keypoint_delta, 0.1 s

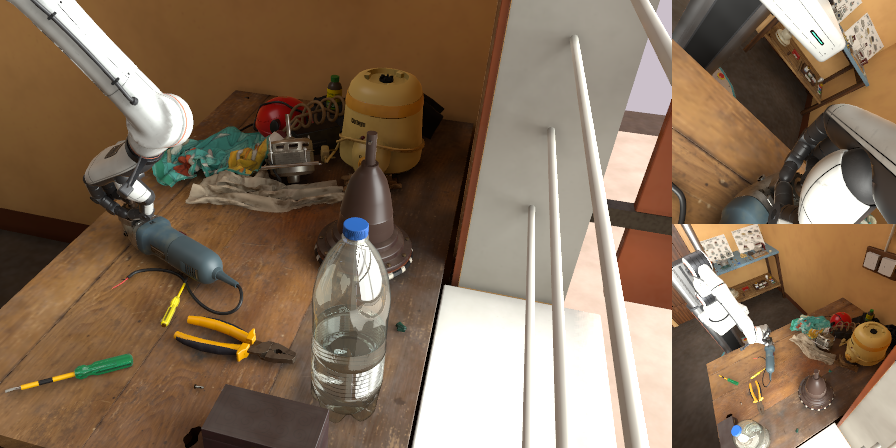R -378 685 1009, 9 96 26, -94 -1 34, 0, tips 24 56 155, 26 77 157, 9 61 97, -14 57 87, -30 57 78. Base. Camera 1511, 2 56 83, 100 -3 0

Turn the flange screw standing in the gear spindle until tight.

R498499499503500502504500503t501506497i501496498m500500496r500501496l500501497 B500500500
